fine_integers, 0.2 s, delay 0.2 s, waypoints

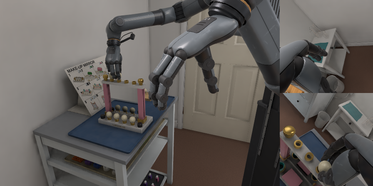R 471 -436 1048, -12 -13 -98, 45 88 -17, 19, tips 16 28 123, 25 64 125, 6 63 125, -14 43 56. L 453 203 1198, 0 0 -100, -100 0 0, 96, tips 17 13 122, 29 -106 123, 6 -107 125, -18 -107 121. Camera 627 521 1346, -24 -89 -38, -96 28 -4
47110,-43616,104801,-7214,-29600,2436,1937,1632,2767,12321,2510,6447,12459,560,6260,12467,-1358,4308,5649,45295,20323,119831,-22215,22210,11,9600,1693,1267,12195,2906,-10601,12348,560,-10693,12458,-1799,-10701,12100

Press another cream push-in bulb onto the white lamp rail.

47100,-43594,104350,-7210,-29625,2433,459,1983,5552,11324,2411,4962,11966,560,4958,11941,-1342,4249,5602,45300,20347,119817,-22191,22235,6,9600,1692,1267,12195,2906,-10601,12348,560,-10693,12458,-1799,-10701,12100
